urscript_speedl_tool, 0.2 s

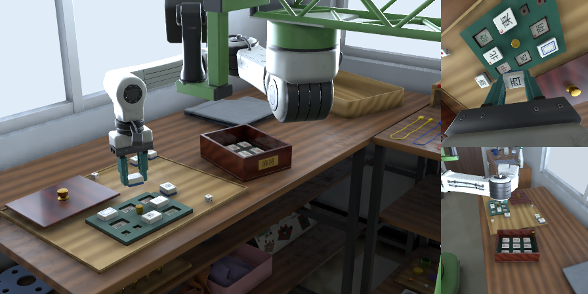R -220 586 1253, 0 100 0, -87 0 -50, 39. Base. Camera 675, 0 38 93, 100 1 0

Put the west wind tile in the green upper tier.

speedl(in_tool([0.061, 0.093, 0.018, 0.01, -0.01, -1.04]), a=5)
rq_move(179)
set_base([0.000, 0.000, 0.00])
